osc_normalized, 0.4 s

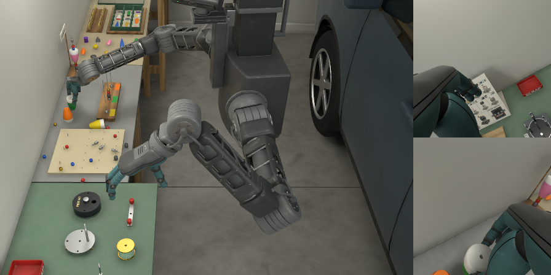R 650 -488 81, 22 10 -97, 39 -92 0, 22, tips 15 22 125, 15 73 125, 7 44 65, -10 42 58. L 382 529 552, 0 0 -100, -100 0 0, 96, tips 15 12 123, 21 -106 124, 4 -106 125, -13 -107 122. Base. Camera 375 1339 1389, -14 -75 -65, -99 15 4

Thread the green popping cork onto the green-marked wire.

[-0.345, -0.056, 0.428, 0.000, 0.000, 0.000, 0.87, 0.000, 0.000, 0.000, 0.000, 0.000, 0.000, 0.000, 0.000, 0.000, 0.000, 0.000, 0.000, 0.000, 0.000, 0.000, 0.000, 0.000, 0.000, -1.00, 0.000, 0.000, 0.000, 0.000, 0.000, 0.000, 0.000, 0.000, 0.000, 0.000, 0.000, 0.000, 0.000, 0.000, 0.000]
